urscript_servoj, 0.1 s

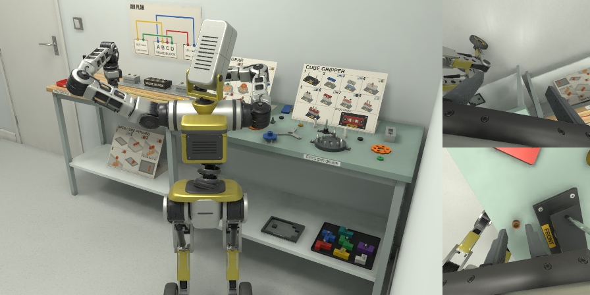R joints 109 8 -100 91 -71 83 31, 401 33 47, 0 0 -100, 75 -66 0, 32. L joints 22 122 -2 107 -54 101 -52, 285 425 207, 0 0 -100, 91 41 0, 110. Torso joints 290. Base. Camera -1481 -48 778, 90 -1 -43, -1 -100 0
servoj([1.8953, 0.1449, -1.7448, 1.5886, -1.2475, 1.4473, 0.5425]) # right
rq_move(181) # right
servoj([0.3892, 2.1282, -0.0274, 1.8642, -0.9489, 1.7703, -0.9056]) # left
rq_move(0) # left
set_torso([0.290])
set_base([0.000, 0.000, 0.0000])

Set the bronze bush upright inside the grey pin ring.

servoj([1.8616, 0.1419, -1.7730, 1.6047, -1.2855, 1.4096, 0.5571]) # right
servoj([0.3905, 2.1281, -0.0280, 1.8645, -0.9487, 1.7710, -0.9056]) # left
set_base([0.000, 0.000, 0.0001])
